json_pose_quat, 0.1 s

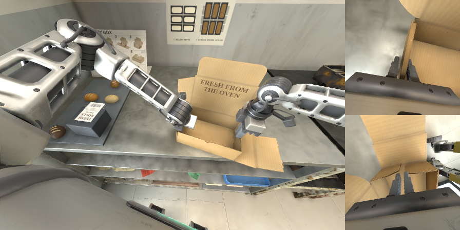R 440 -146 75, 0 1 -100, -100 -1 0, 9. L 444 88 35, 47 3 -88, -1 -100 -4, 20. Base. Head 19 49. Camera 114 25 475, 62 21 -75, 32 -95 0
{"right": {"position": [0.440, -0.146, 0.075], "rotation": [0.002, -0.710, 0.704, 0.003], "gripper": 0.009}, "left": {"position": [0.444, 0.088, 0.035], "rotation": [0.016, -0.971, 0.011, -0.240], "gripper": 0.020}, "base": [0.000, 0.000, 0.000], "head": [0.331, 0.852]}

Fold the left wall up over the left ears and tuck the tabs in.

{"right": {"position": [0.439, -0.147, 0.088], "rotation": [0.001, -0.737, 0.676, 0.003], "gripper": 0.010}, "left": {"position": [0.444, 0.088, 0.034]}, "head": [0.330, 0.851]}
